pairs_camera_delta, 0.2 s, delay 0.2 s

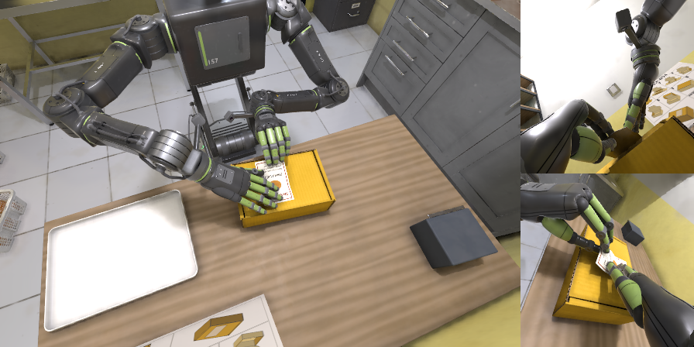R -58 49 612, 2 47 88, 99 12 -9, 32, tips 56 104 75, 27 144 95, 5 157 98, -18 146 97, -40 124 85. L 27 -32 597, 21 97 -11, 1 11 99, 0, tips 15 -40 124, 21 -54 125, 4 -52 125, -13 -50 121, -28 -51 109. Base. Camera 1447, 1 -46 -89

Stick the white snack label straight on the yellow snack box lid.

R: position x=-1 y=+3 z=+7 rotation rx=+0.9 ry=-2.3 rz=+1.1 grip=-15 thumb thumb_x=-1 thumb_y=+1 thumb_z=-1 index index_x=+0 index_y=-1 index_z=+1 middle middle_x=-1 middle_y=-10 middle_z=+11 ring ring_x=+0 ring_y=-3 ring_z=+1 little little_x=+0 little_y=+1 little_z=-1 | L: position x=+0 y=+0 z=+0 rotation rx=+0.1 ry=-0.1 rz=+0.0 grip=+35 thumb thumb_x=+0 thumb_y=+22 thumb_z=-1 index index_x=+0 index_y=-15 index_z=+0 middle middle_x=+0 middle_y=-16 middle_z=+0 ring ring_x=+0 ring_y=-20 ring_z=+0 little little_x=+0 little_y=-17 little_z=+0 | base forward=+0 left=+0 turn_left=+0.0
